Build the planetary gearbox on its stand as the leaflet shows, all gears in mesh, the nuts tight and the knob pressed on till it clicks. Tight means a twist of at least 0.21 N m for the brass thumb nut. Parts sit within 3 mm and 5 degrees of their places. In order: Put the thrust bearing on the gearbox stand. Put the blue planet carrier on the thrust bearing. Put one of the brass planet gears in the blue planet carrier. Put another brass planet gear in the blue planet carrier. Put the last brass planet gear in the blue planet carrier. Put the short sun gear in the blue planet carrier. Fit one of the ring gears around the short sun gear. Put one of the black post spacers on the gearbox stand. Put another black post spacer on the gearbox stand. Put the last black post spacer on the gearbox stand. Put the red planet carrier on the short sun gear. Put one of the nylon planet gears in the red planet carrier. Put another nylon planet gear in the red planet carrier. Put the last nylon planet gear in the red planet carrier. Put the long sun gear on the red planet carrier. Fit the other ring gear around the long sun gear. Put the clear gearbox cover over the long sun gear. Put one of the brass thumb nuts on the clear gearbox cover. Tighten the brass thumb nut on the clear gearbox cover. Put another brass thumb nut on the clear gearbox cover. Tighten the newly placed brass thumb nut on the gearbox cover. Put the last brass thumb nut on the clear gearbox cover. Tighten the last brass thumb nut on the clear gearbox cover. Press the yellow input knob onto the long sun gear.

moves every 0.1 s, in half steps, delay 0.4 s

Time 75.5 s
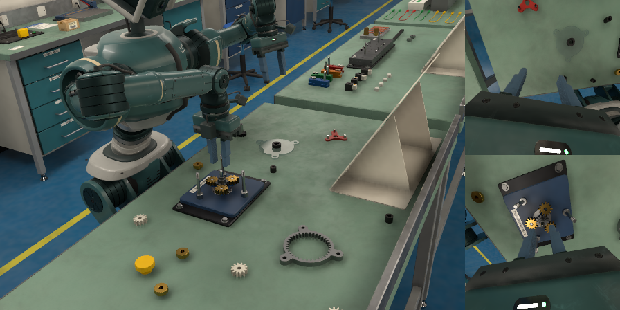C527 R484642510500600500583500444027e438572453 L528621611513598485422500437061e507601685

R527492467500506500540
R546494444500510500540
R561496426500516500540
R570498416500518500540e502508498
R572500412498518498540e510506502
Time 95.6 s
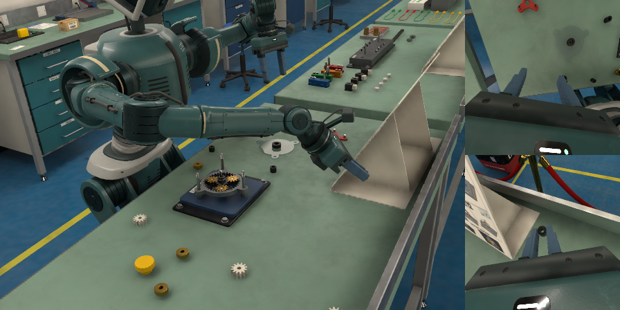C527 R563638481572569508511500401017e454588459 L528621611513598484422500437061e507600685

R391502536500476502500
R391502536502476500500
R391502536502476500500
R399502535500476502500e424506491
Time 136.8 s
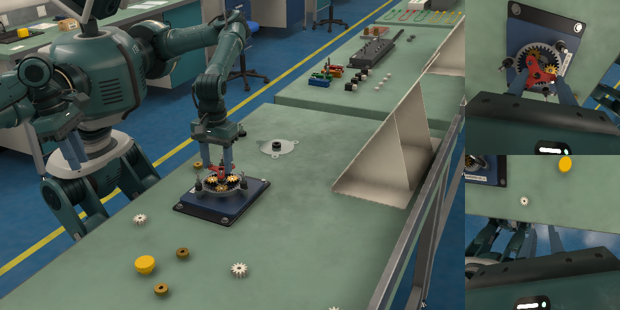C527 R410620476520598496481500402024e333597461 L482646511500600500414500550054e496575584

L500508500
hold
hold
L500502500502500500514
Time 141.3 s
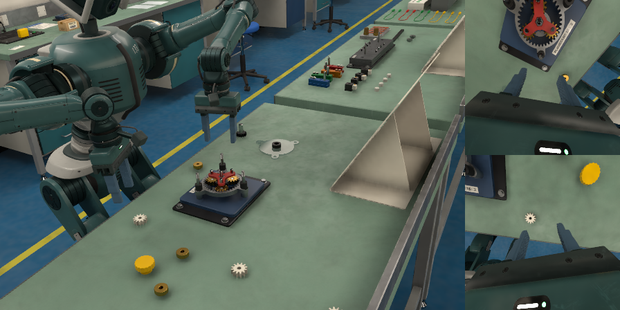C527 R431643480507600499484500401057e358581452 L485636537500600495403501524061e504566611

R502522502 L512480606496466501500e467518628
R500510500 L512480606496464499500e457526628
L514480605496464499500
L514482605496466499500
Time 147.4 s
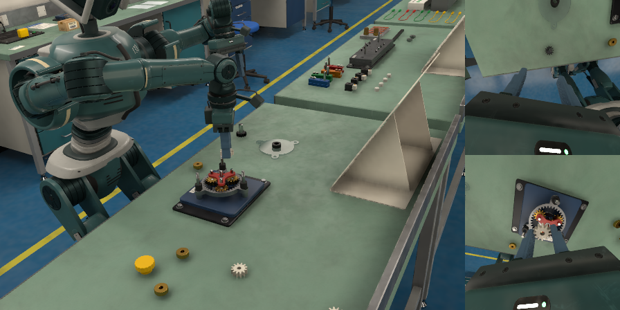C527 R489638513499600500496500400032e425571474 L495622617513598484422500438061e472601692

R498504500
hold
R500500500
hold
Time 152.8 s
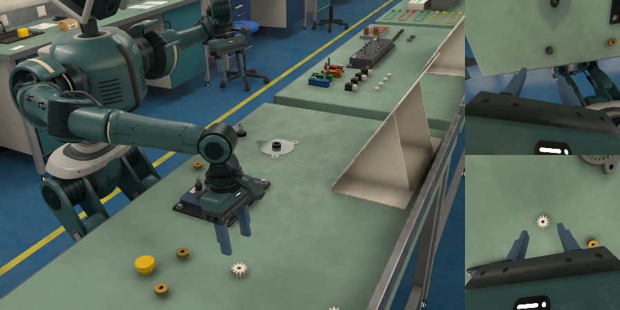C527 R493651438508599494443500418057e417586463 L495622617513598484422500438061e472601692

hold
hold
hold
hold
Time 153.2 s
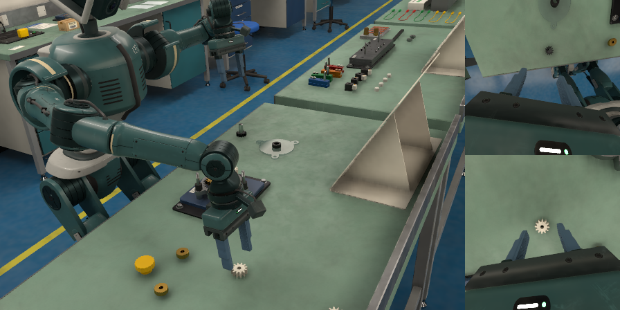C527 R493658438508599494443500418057e418590463 L495622617513598484422500438061e472601692

R502512500500502500494
R502526502
R502530502
R500528500500500500494
R500522500
R500516500500500500497e507500504
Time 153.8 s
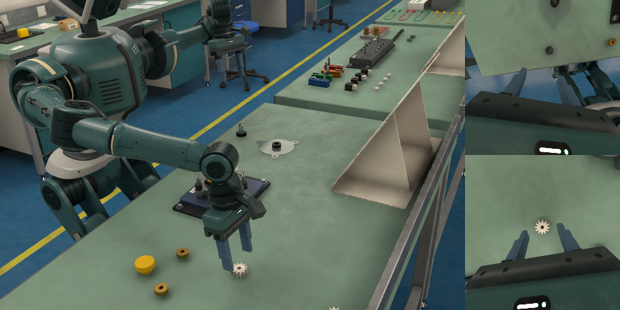C527 R494659438509599494442500418057e418591463 L495622617513598484422500438061e472601692

R500508500e504496503
R500502500
hold
R500500500500500500494
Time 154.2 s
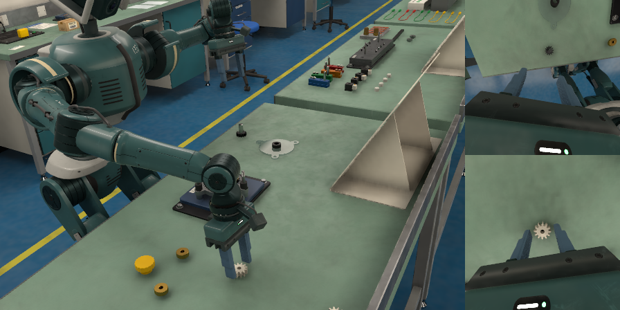C527 R494665438508599494442500419045e419594463 L495622617513598484422500438061e472601692

hold
R500500500500500500494
hold
R500500500500500500494
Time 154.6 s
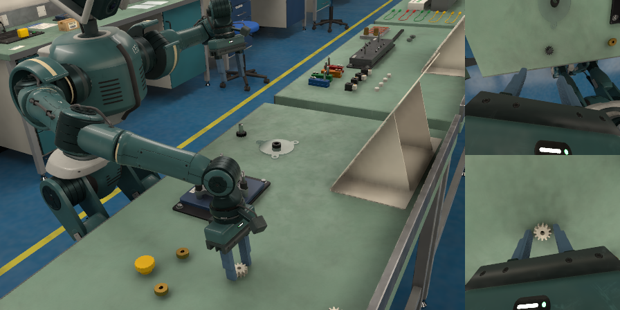C527 R494666438508599494442500419042e419594463 L495622617513598484422500438061e472601692

hold
R500498500500500500494
R500484500
R500468500
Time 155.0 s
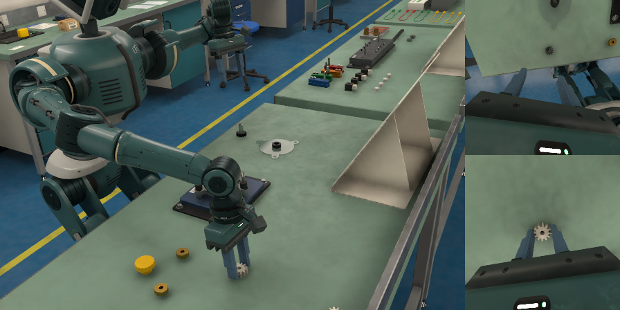C527 R494666438508599494442500419032e419594463 L495622617513598484422500438061e472601692

R500456500
R500456500
R500466500
R500480500
R500492500
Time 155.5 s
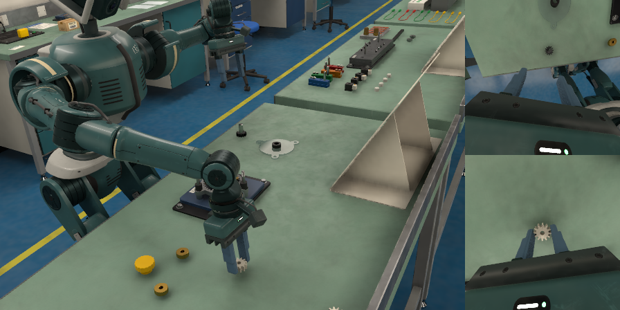C527 R494662438508599494442500419032e419592463 L495622617513598484422500438061e472601692

hold
hold
R500480502
R499458506
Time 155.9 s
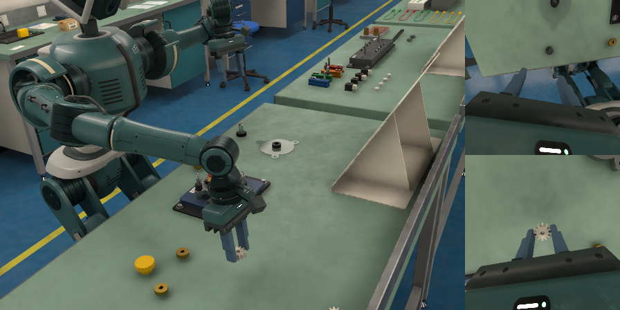C527 R494655438508599494442500419032e418588463 L495622617513598484422500438061e472601692

R496440522
R490434543
R484452572
R479480596502498500500
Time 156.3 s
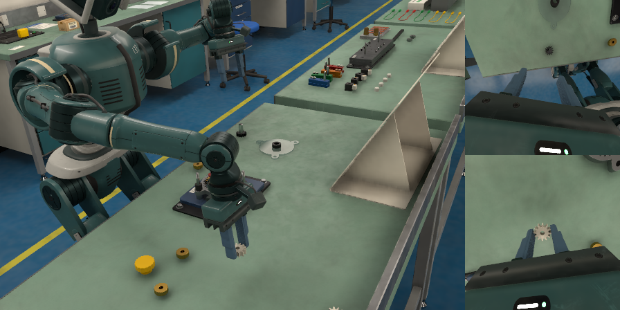C527 R494652439509599494442500419032e418587463 L495622617513598484422500438061e472601692

R477496606
R477500608
R476502610502498502500
R477502608e502478509
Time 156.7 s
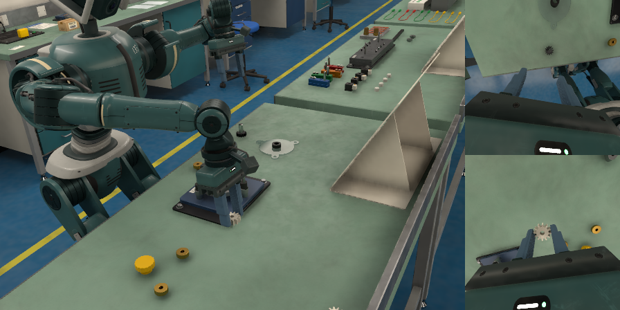C527 R491641451509599493442500418032e413579461 L495622617513598484422500438061e472601692

R479500608e509476514
R479502608502498500500e515478517
R477502606
R478502602
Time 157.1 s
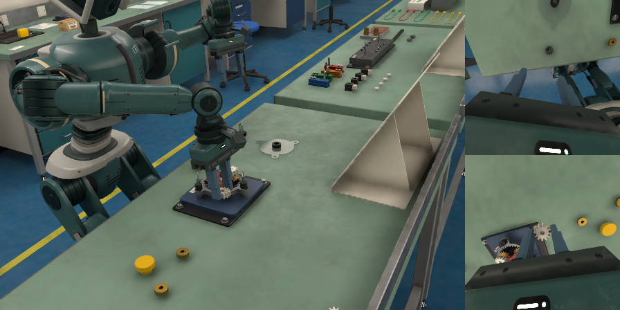C527 R486640475508599494443499418032e409574461 L495622617513598484422500438061e472601692

R481502586
R486506571
R490514553
R493520537
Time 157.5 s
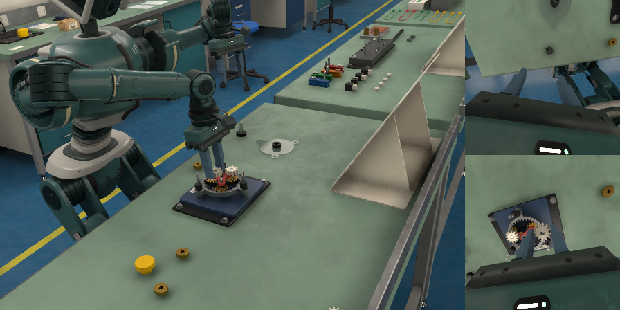C527 R481640498509599494444500417032e412569464 L495622617513598484422500438061e472601692

R496522520500498500500
R498518508
R500510502
hold
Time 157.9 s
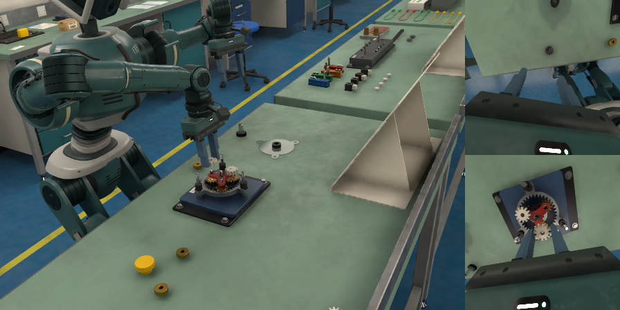C527 R478643513508599494444500417032e417567469 L495622617513598484422500438061e472601692

hold
hold
hold
R500506498
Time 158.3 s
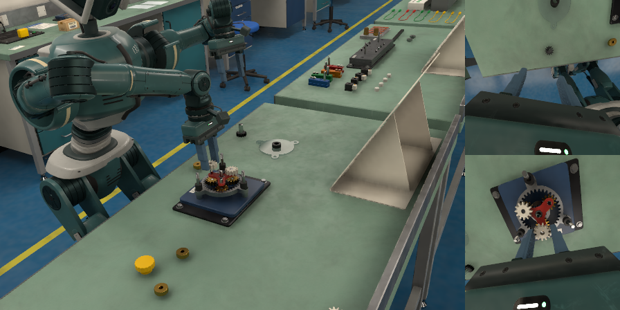C527 R478646514509599494445500417032e419568470 L495622617513598484422500438061e472601692

R500510498
R500512500
R500512500
R498512500
R500512500
R500512500
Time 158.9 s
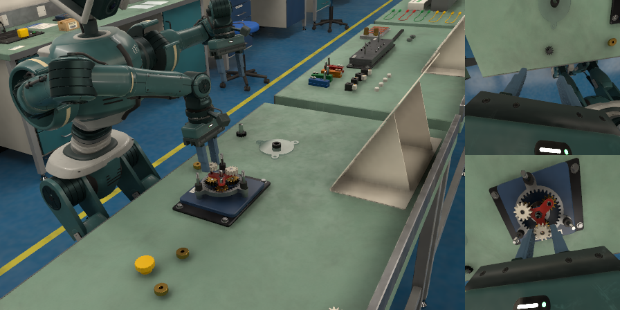C527 R478647514509599494445500417032e420569470 L495622617513598484422500438061e472601692

R500510500
R500506500
hold
R500502500502500500500
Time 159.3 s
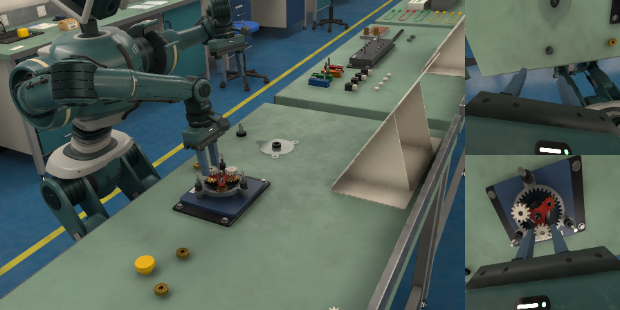C527 R478650514508599494445500417032e420570470 L495622617513598484422500438061e472601692

hold
hold
R500504500500502500514
R500504500500502500507
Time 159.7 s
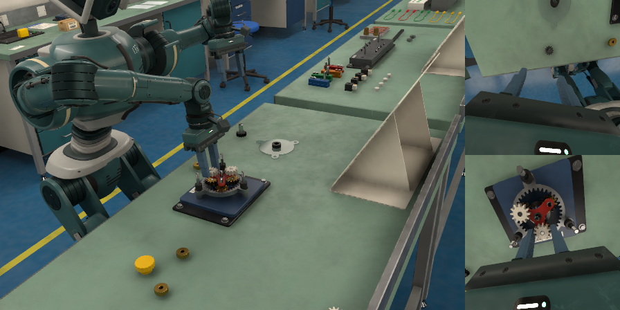C527 R478651514509599494445500417032e421571470 L495622617513598484422500438061e472601692

hold
hold
R500492500
R500478500
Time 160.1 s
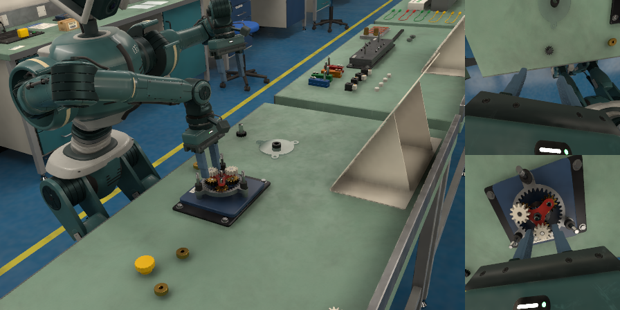C527 R478651514509599494444500417042e420571469 L495622617513598484422500438061e472601692

R500468500
R500464500
R500468500
R500478500
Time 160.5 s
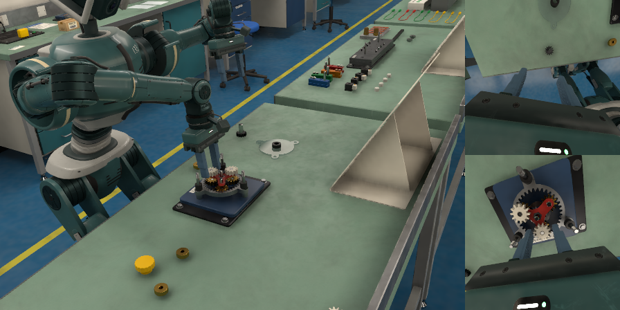C527 R478650514509599494444500417039e420571469 L495622617513598484422500438061e472601692

R500488500
hold
hold
hold
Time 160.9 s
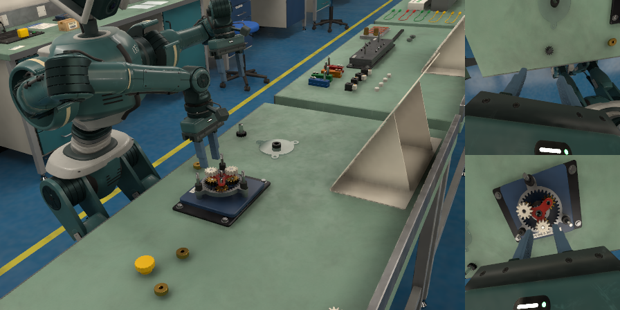C527 R478643514509599494444500417039e418568469 L495622617513598484422500438061e472601692

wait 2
R500486500
R500470500
R500462500e491478504
R500462500
R500470498
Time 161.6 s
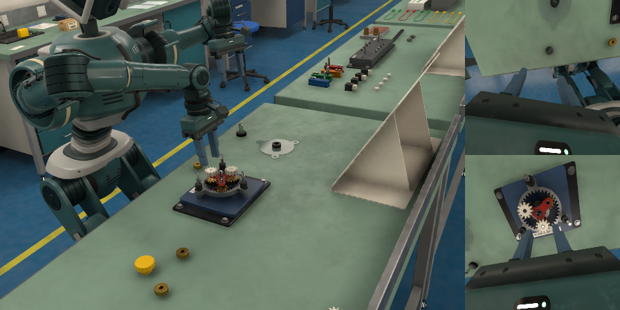C527 R478642514509599494444500417039e418567470 L495622617513598484422500438061e472601692

R500482498
R500492500
hold
hold
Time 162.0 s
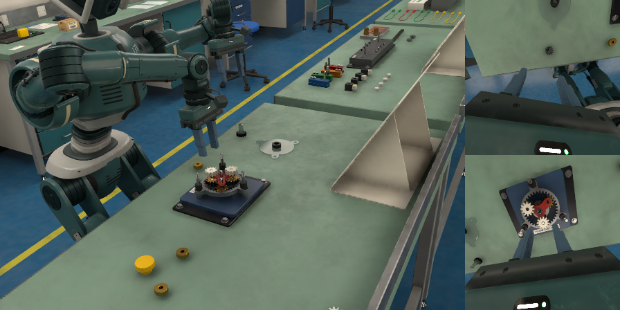C527 R478634514509599494444500417039e416563470 L495622617513598484422500437061e472601692

hold
B501499503
B503497513
B505494528
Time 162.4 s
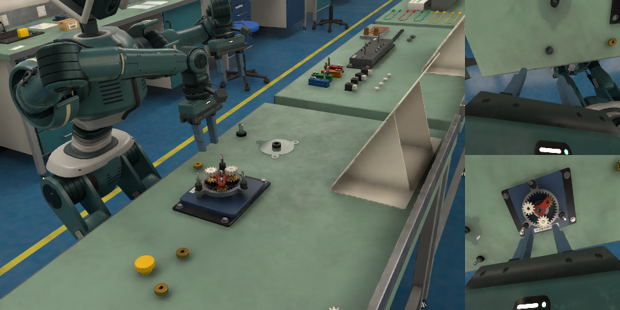C527 R478632514509599494444500417039e416563470 L495622617513598484422500438061e472601692

B508491542
B510489553
B512487562
B513486568
B513485570
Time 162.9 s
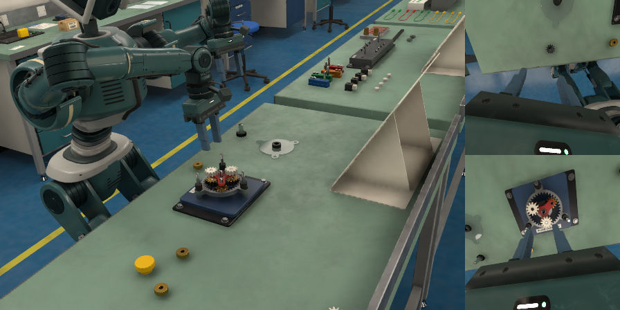C527 R481632516509599495448500415039e421563470 L494622619513598484425500434061e468601693

B513485570
B512486567
B511487561
B509489551
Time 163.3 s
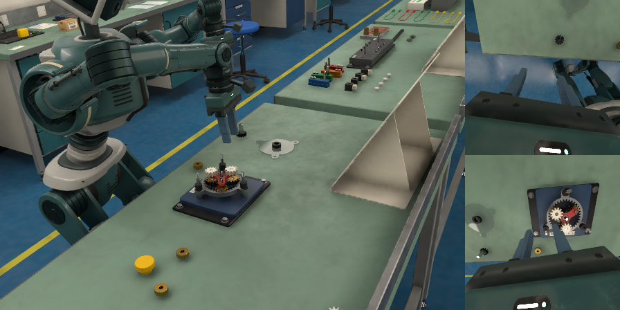C527 R493632526510599496464500407039e443563469 L487622630516598487438500421061e448601698

B507492539
B505495526
B502498512
hold
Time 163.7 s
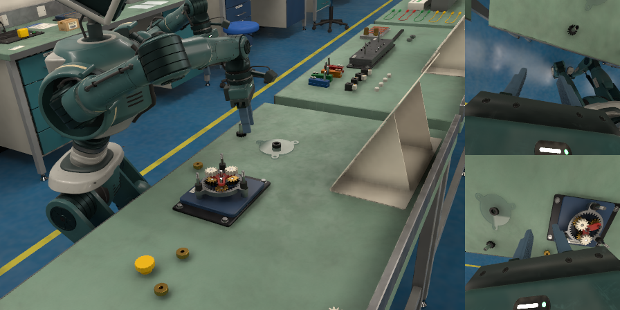C527 R504632540510599498484500401039e467563474 L477622640519598491456500410061e424601698

hold
hold
hold
R504504480500502500518
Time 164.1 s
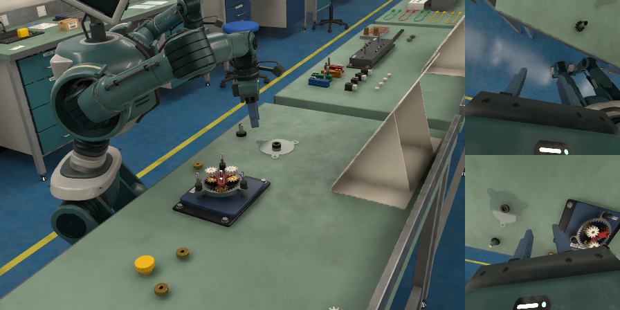C527 R508632546510599499493500400039e477563477 L472622644519598492464500407061e415601697

R508506457500506498500
R516510430499510496500
R522514410499514496500
R524516399499516496500
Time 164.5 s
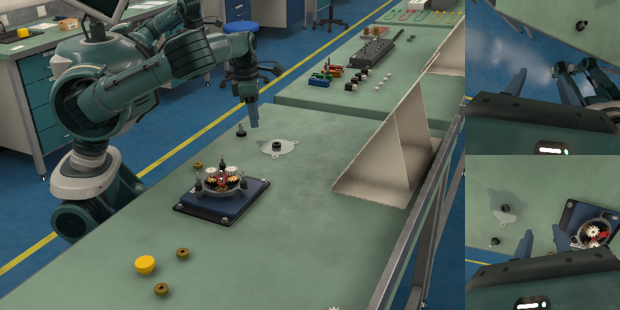C527 R508632546510599499493500400039e476563477 L472622644519598492464500407061e415601697

R523518392499516496500
R523516392499516496500e455516438
R524516390499516496500
R526516391499516496500
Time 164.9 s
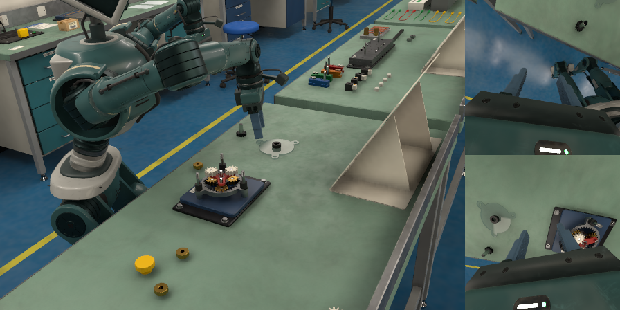C527 R512634532513599498485500401057e472565466 L472622644519598492464500407061e415601697

R524518390497516495500
R524518390497516495500
R525516393497516495500e462520466
R526516391497516495500e467518473
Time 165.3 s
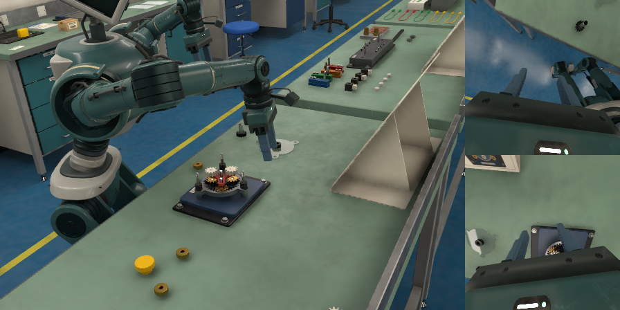C527 R517638508516599496473501404057e462570452 L472622644519598492464500407061e415601697

R524516390497516495500e470520476
R524516390497518495500e477520481
R523516392499516496500
R524518390497516495500e485530485
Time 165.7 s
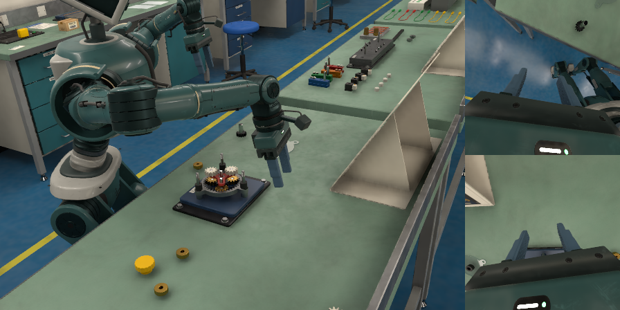C527 R522642483518598493462500408057e453576442 L472622643519598492464500407061e415601697

R524516390497516495500
R524516390497516495500
R526516391497516495500
R526516391494516497500
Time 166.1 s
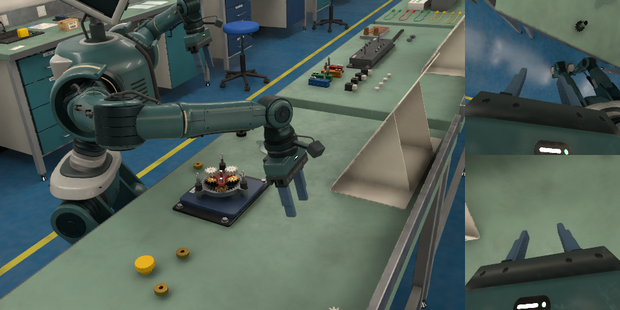C527 R527646459520597489450500413057e447580438 L472622643519598492464500407061e415601697

R525516395494516497500
R523516403497516495500
R519516414497514495500
R515518432496510497500
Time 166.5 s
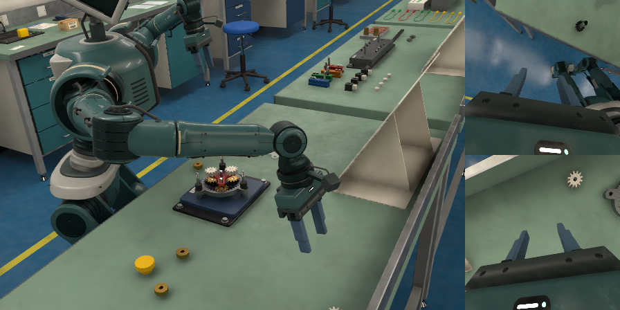C527 R532649434521596485440501420057e447585436 L472622644519598492464500407061e415601697

R513520454496506497500
R509522475498504498500
R504520491
hold
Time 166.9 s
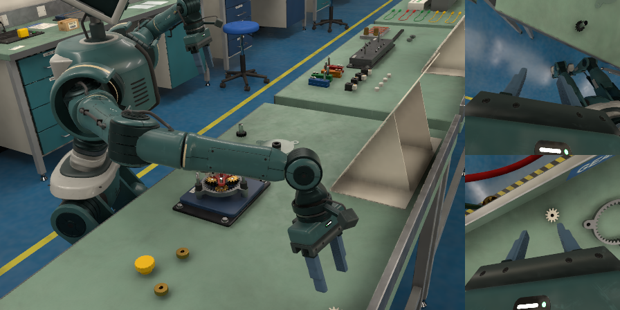C527 R537653412521596480431500428057e453589439 L472622643519598492464500407061e415601697

R502502500
hold
hold
hold
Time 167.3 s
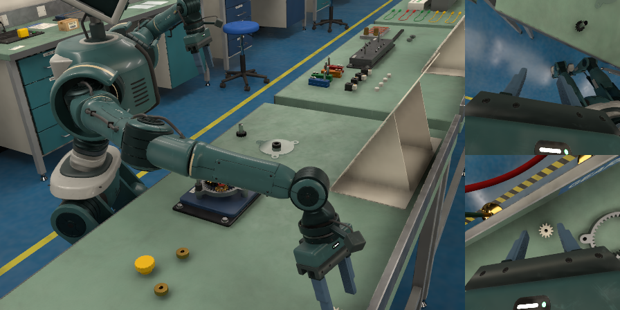C527 R538658405521595478428500430057e457592442 L472622643519598492464500407061e415601697

hold
hold
R498500502
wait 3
R492510498500500500494
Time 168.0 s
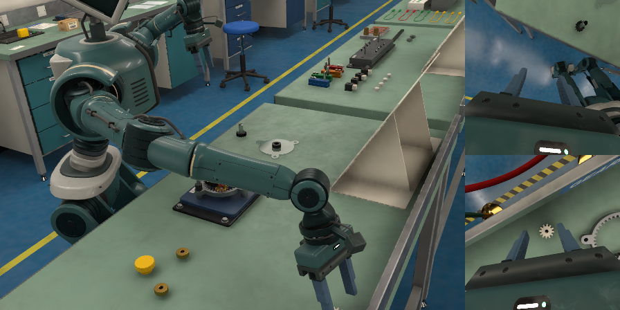C527 R539658405522595478428500430057e457592442 L472622643519598492464500407061e415601697

R486522497500502500500
R488528498
R496526499500500500494
R500522500
